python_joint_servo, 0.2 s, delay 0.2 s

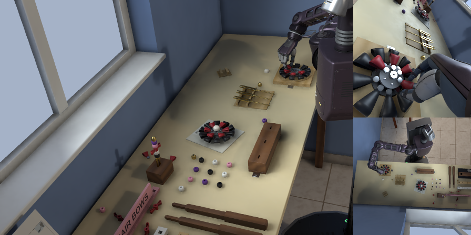R joints 74 123 -108 81 146 -65 -107, 131 -555 46, 0 0 -100, 76 65 0, 13, tips 13 21 105, 13 55 105, 5 37 60, -9 34 53, -18 33 48. Torso joints 627. Base. Camera 414 1237 1021, 12 -82 -55, -99 -5 -13
arm.servo_j([1.298, 2.140, -1.893, 1.415, 2.548, -1.139, -1.868])
arm.gripper.move(0.013)
arm.move_thumb(0.013, 0.021, 0.105)
arm.move_index(0.013, 0.055, 0.105)
arm.move_middle(0.005, 0.037, 0.060)
arm.move_ring(-0.009, 0.034, 0.053)
arm.move_little(-0.018, 0.033, 0.048)
torso.move(0.627)
base.move(0.000, 0.000, 0.000)

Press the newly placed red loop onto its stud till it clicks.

arm.gripper.move(0.022)
arm.move_thumb(0.013, 0.015, 0.105)
arm.move_index(0.013, 0.063, 0.105)
arm.move_middle(0.005, 0.037, 0.062)
arm.move_ring(-0.009, 0.034, 0.055)
arm.move_little(-0.018, 0.033, 0.049)
